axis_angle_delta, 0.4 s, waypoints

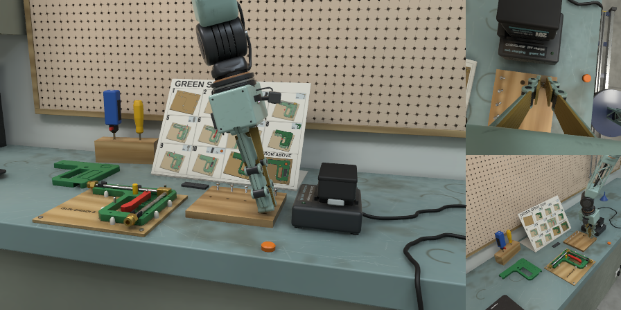R 769 -243 46, 0 -29 -96, -100 2 0, 15. Camera -65 -395 349, 94 25 -24, 26 -97 1

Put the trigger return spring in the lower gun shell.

position: 0.0 0.0 0.0; rotation: 0.37 -0.93 0.08 0.1; gripper: 0.0
